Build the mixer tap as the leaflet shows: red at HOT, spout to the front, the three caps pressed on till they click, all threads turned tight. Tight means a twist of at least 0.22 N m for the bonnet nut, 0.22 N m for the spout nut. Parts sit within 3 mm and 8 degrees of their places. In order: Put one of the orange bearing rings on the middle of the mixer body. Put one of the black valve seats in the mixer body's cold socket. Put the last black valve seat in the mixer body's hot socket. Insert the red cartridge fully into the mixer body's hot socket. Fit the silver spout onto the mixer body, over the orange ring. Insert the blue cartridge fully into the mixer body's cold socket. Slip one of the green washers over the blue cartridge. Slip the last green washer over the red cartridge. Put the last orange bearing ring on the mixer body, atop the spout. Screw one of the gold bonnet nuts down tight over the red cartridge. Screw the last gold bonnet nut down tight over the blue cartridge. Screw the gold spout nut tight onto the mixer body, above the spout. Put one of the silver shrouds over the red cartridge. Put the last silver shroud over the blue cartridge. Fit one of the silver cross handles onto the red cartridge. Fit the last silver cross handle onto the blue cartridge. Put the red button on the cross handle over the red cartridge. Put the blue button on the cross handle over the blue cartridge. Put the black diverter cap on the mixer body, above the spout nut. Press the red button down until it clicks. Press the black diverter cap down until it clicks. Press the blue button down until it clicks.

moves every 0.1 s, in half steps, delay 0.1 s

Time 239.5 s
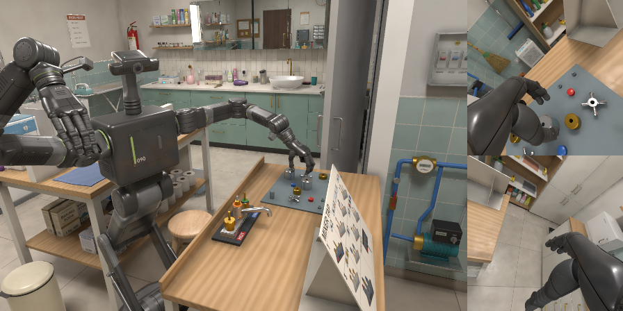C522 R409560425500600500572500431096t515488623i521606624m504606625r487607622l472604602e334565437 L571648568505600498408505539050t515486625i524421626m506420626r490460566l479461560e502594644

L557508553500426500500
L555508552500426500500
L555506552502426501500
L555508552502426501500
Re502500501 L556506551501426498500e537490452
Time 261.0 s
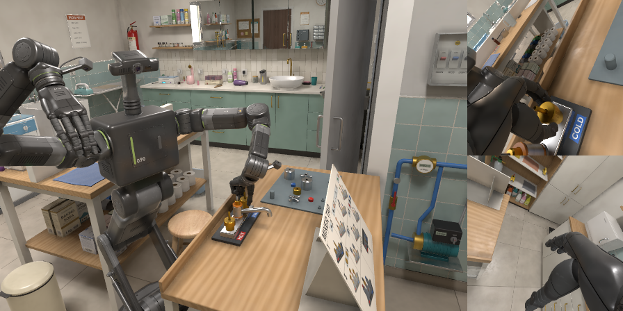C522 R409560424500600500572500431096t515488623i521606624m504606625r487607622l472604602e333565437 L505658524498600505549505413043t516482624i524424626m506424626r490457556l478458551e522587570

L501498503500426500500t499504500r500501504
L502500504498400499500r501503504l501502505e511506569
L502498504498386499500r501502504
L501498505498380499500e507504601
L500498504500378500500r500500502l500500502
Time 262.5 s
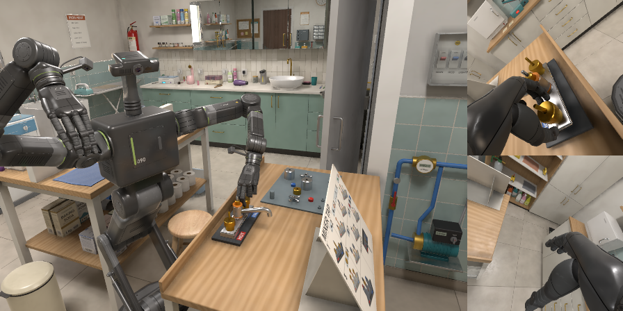C522 R409560425500600500572500431096t515488623i521606624m504606625r487607622l472604602e334565437 L505658525499600496524504597050t515486624i524421626m506420626r490460566l478460559e516587624

L498500499500434500500
L500500500500432500500
L502498501500430500500
L501498498501422498500
L501498498499412497500
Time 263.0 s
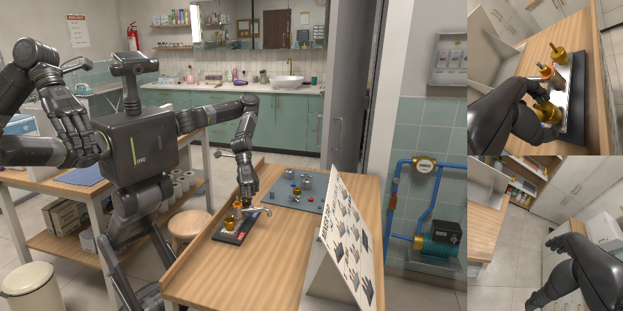C522 R409560425500600500572500431096t515488623i521606624m504606625r487607622l472604602e334565437 L505658525501600497471504596050t515486624i524421626m506420626r490460566l478460559e516589623

L500498496498400499500e535500407
L502498497498388499500
L502498497500382500500e536498348
L499500497501378498500
L498500499501386498500e510512349
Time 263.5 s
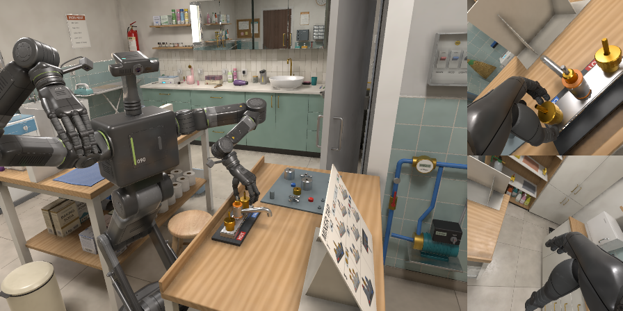C522 R409560425500600500572500431096t515488623i521606624m504606625r487607622l472604602e334565437 L505658525504600498405504531050t515486624i524421626m506420626r490460566l478460559e524590596

L498500499503402499500e500492375
L499498502503430499500e494474414
L501498503503460499500
hold
hold
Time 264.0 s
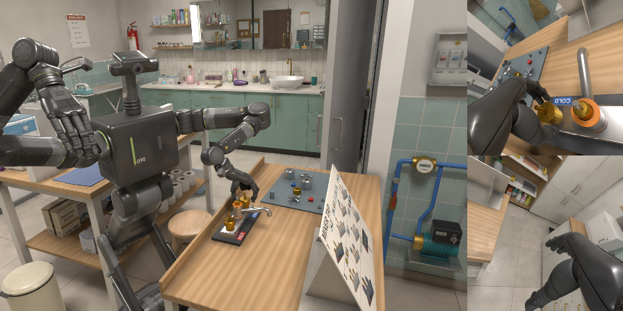C522 R408560424500600500572500431096t515488623i521606624m504606625r487607622l472604602e333565437 L505658524505600501402505482050t515486624i524421626m506420626r490460566l478460559e524588578

hold
L500498500t500498500i500503500m500503500
L501498498499500502500t500492500i500506500m500509500
Lt500489500m500511500
Lt500495500i500506500m500506500
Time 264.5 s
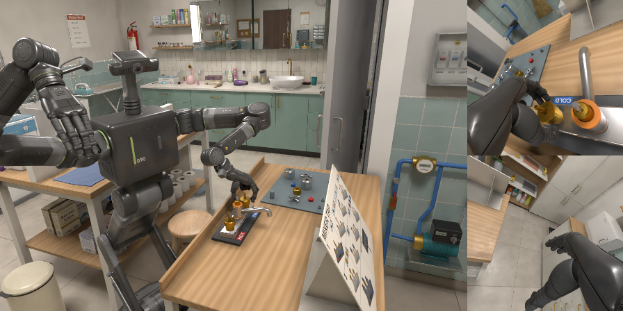C522 R408560424500600500572500431096t515488623i521606624m504606625r487607622l472604602e333565437 L505658524505600501402505481038t515480625i524426626m506427626r490460566l478460559e524588578

Lt500496500i500505500m500501500
Lt501485496i499509498m500509496r500500499
L499500502t503469489i498515495m499517493r500500497l501500498
Lt502472491i498513496m499515494
Lt502474492m500515495r500500497l501499497
L501498503500506500500t502476493r500500497
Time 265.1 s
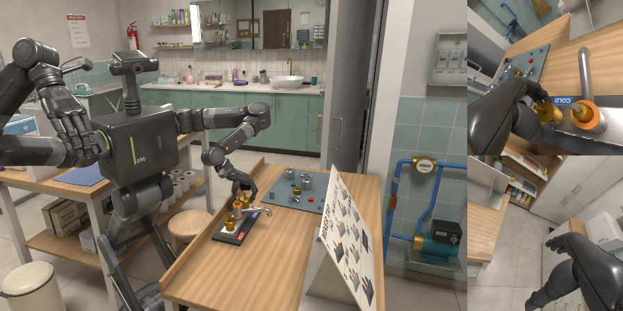C522 R409560424500600500572500431096t515488623i521606624m504606625r487607622l472604602e333565437 L505658524504600501402504481032t515477624i524430625m505429625r490460563l479460557e524588578

L501498503500526500500t502477494m500514496l501500498
L501498503500554500500t501479494i498511498m500513496r500500497l500500498e503486548
L501498503500586500500t501480495i498510498m500512497l500500498
L501500503500606500500t501482495i499509498m500511496r500499497l500500498e497486623
L501500503499618502500t500483496i499508498m500510497l500499498e484494650
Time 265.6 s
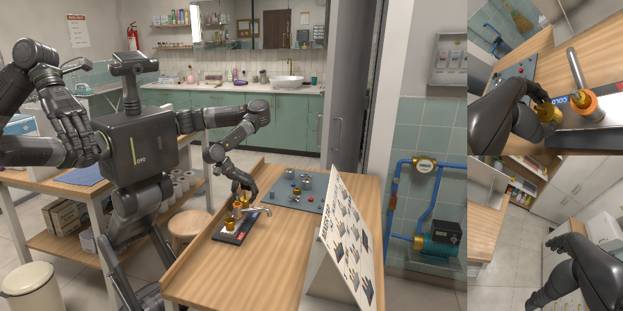C522 R408560424500600500572500431096t515488623i521606624m504606625r487607622l472604602e334565437 L505658524504600499404504529033t516477624i524430625m506429625r490460559l479460554e524586592

L501500503499620502500t500481495i499509498r500499498l500499498
L500500504499618502500t501478495i499510498m500512497r500499498l500499498e462504647
L500500504498610499500t501475493i498512497m500513496e462496607
L501500503497596501500r500499499
L502500501499576502500t500478493i498512497r499498499
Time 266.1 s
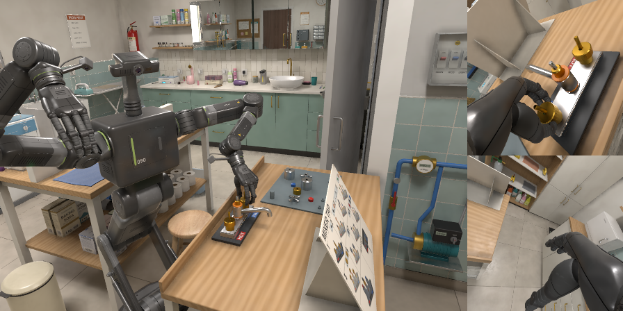C522 R409560425500600500572500431096t515488623i521606624m504606625r487607622l472604602e334565437 L505658525502600497465504593033t516477624i524429625m506429626r490459556l478458551e517585621

L502500501499562502500t500479494i499511497e490478513
L502500501500558500500
L502500501500558500500t500486497i499507499m500510497e500484496
L503500499500558500500e504508493
L503500499500558500500t500484496i499508498e506526497
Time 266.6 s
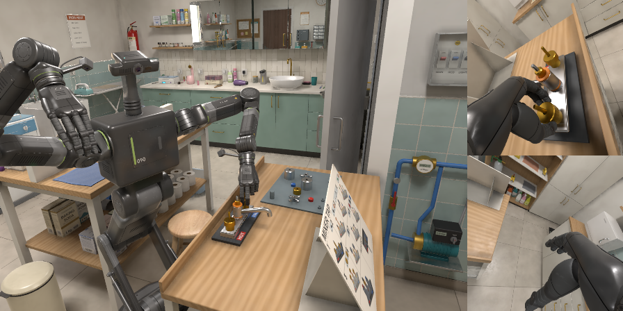C522 R408560425500600500572500431096t515488623i521606624m504606625r487607622l472604602e334565437 L505658525499600496512504599033t516478624i524430626m506429626r490457556l478458551e516581622

L502500501500558500500t499482496i499509498e508532493
L502500501500566500500t499479494i498510497m500511496e513538482
L502500501500582500500
L503500499500598500500
L501500498499612502500t499478494i499511498m500513496
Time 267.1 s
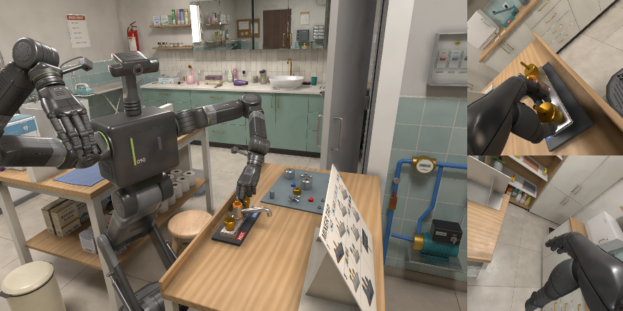C522 R408560425500600500572500431096t515488623i521606624m504606625r487607622l472604602e334565437 L505658525498600497565504576033t516477624i524429625m505429625r490457556l478458551e519588616

L501500498502618501500t500476493i499513497m500514495
L501500498502622501500t499475493
L501500498500624500500t499476493e518504376
L499500497500624500500t499477493i498512497
L499498497501624498500t499478494m501513496e501492385
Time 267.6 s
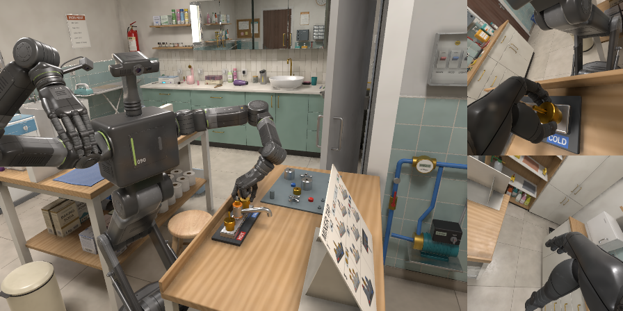C522 R409560425500600500572500431096t515488623i521606624m504606625r487607622l472604602e334565437 L505658525495600500600505500032t516477624i525430625m505430625r490457556l478458551e524590591

L498500499501624498500i498511497e494486386
L498498499501620498500t499479494m500512496
L498498499503608499500e487482419
L498500499503586499500i498510497
L500498500501552498500
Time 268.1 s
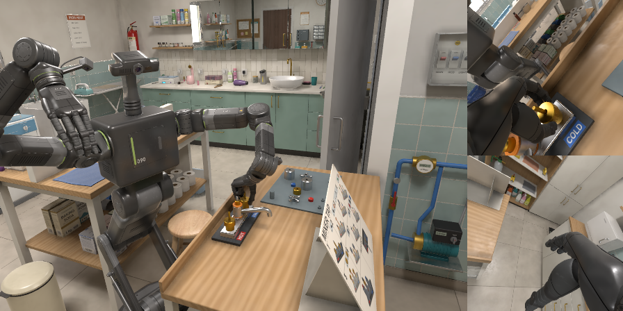C522 R409560424500600500572500431096t515488623i521606624m504606625r487607622l472604602e334565437 L505658524497600504560505420033t516477624i525430625m506429626r490457556l478458551e522587571

L500498500501524498500
Lt499478494i498512498m500513496
Lt499477493m500514495
hold
Lt499488497i499506498m500507498
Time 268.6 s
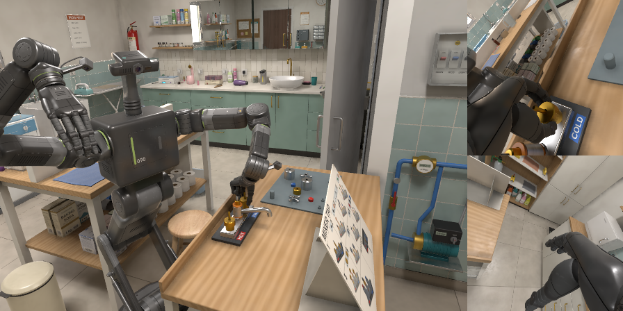C522 R409560424500600500572500431096t515488623i521606624m504606625r487607622l472604602e334565437 L505658524497600505546505412033t516477624i525429625m506429626r490457556l478458551e522587569

Lt500501500i500500499m500501500
L499496502i500499500m500499500
Lt500501500i500498500m500499500
Lt500501500i500498500m500498500
Lt500502500i500498500m500497500
L501498503498486499500t499507500i499494500m500493499r500501504l500501503
L501498503498460499500t499506500
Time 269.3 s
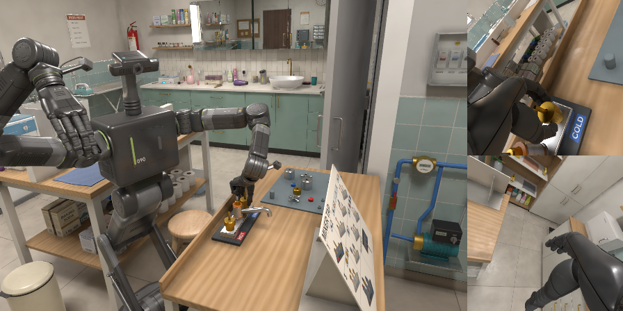C522 R409560424500600500572500431096t515488623i521606624m504606625r487607622l472604602e334565437 L505658524498600504548505412042t516481624i525425625m506424626r490457557l478459551e522587569

L501500503500428500500r500502507l501502506e509508537
L502500504500402500500m500499500
L502500504500386500500r500499503l500500503e511506582
L501496505500380500500r500500502l500500502
L500498504500380500500r500500502e501498607
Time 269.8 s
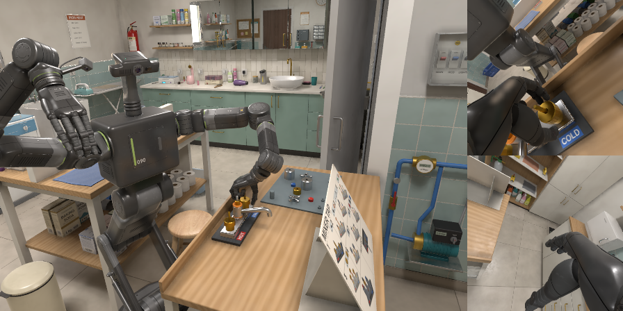C522 R409560424500600500572500431096t515488623i521606624m504606625r487607622l472604602e334565437 L505658524496600502595504470050t515486624i524421625m506420625r490458563l478460558e524589584

L500498504498380499500r500501503
L500498504498378499500r500501501l501500501
L500500504498378499500r500501501e480500620
L498498503498384499500
L499498502498392499500
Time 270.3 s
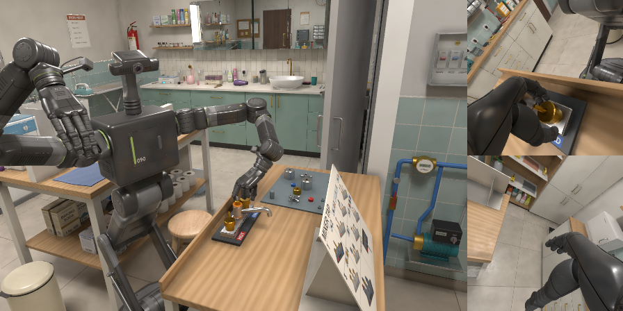C522 R409560425500600500572500431096t515488623i521606624m504606625r487607622l472604602e333565437 L506658525497600499578503562050t515486624i524421625m506420625r490460566l479461559e521589611

L497498501498400499500e472488574
L497498501497412501500
L497496501499422502500
L497498501499430502500e486508529
L497500501500432500500e491522525
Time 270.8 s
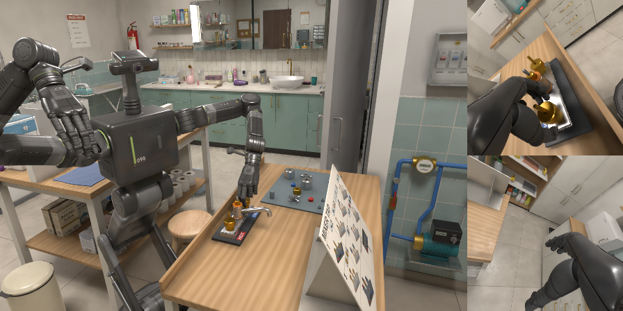C522 R409560425500600500572500431096t515488623i521606624m504606625r487607622l472604602e333565437 L505658525499600496514504599050t515486624i524421625m506420625r490460566l479461559e516587624

L498500499500430500500
L500498500500428500500
L501498498500424500500
L501498498500416500500
L502498497498408499500
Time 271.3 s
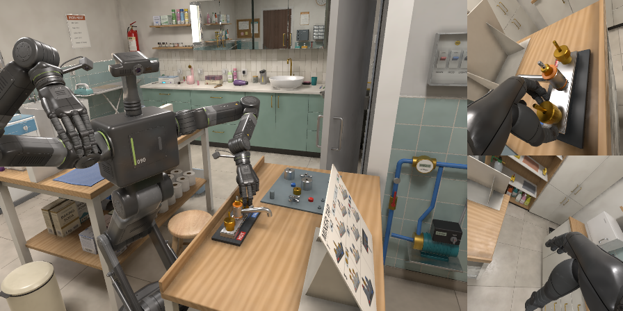C522 R409560425500600500572500431096t515488623i521606624m504606625r487607622l472604602e334565437 L505658525501600497455503589050t515486624i524421625m506420625r490460566l479461559e516591623

L502498497499398497500
L502498497501388498500
L501498498500380500500
L499500497500378500500e522516340
L498500499501390498500e511500356
